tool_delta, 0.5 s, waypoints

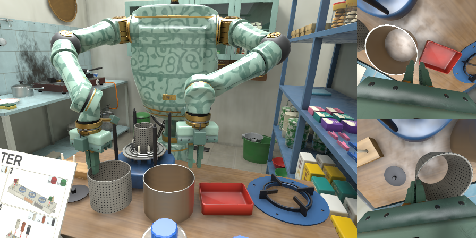R -243 345 583, -1 100 0, 92 1 -38, 2. L 53 317 580, -2 100 0, 99 2 13, 14. Base. Camera 463, 1 30 95, 100 -2 0

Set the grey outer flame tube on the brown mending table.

R501500515499500501498 L500500500500499499500 B500500500
